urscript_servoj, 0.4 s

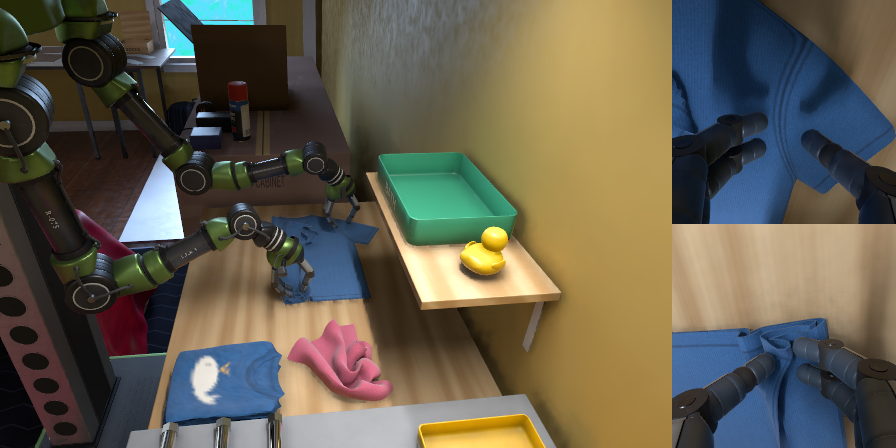R joints -16 0 110 -16 -61 -161, 556 -120 29, 21 0 -98, -98 3 -21, 15, tips 0 -16 144, 12 15 146, -12 17 146. L joints -5 28 77 -9 -62 -167, 715 187 42, 7 1 -100, 99 13 7, 26, tips 0 22 146, 12 -21 147, -12 -21 146. Torso joints 563. Base. Camera 528 -1041 776, 12 85 -51, 99 -12 2
servoj([-0.2795, 0.0039, 1.9244, -0.2726, -1.0598, -2.8047]) # right
rq_move(225) # right
set_thumb([0.000, -0.016, 0.144]) # right
set_index([0.012, 0.015, 0.146]) # right
set_middle([-0.012, 0.017, 0.146]) # right
servoj([-0.0812, 0.4880, 1.3391, -0.1650, -1.0771, -2.9078]) # left
rq_move(202) # left
set_thumb([0.000, 0.022, 0.146]) # left
set_index([0.012, -0.021, 0.147]) # left
set_middle([-0.012, -0.021, 0.146]) # left
set_torso([0.563])
set_base([0.000, 0.000, 0.0000])

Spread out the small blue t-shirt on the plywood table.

servoj([-0.2820, -0.0088, 1.9186, -0.2769, -1.0443, -2.7963]) # right
rq_move(214) # right
set_thumb([0.000, -0.019, 0.145]) # right
set_index([0.012, 0.018, 0.147]) # right
set_middle([-0.012, 0.018, 0.146]) # right
servoj([-0.0745, 0.5650, 1.2203, -0.1505, -1.0490, -2.9255]) # left
set_thumb([0.000, 0.022, 0.145]) # left
set_index([0.012, -0.020, 0.147]) # left
set_middle([-0.012, -0.020, 0.146]) # left
set_base([0.000, 0.000, 0.0002])
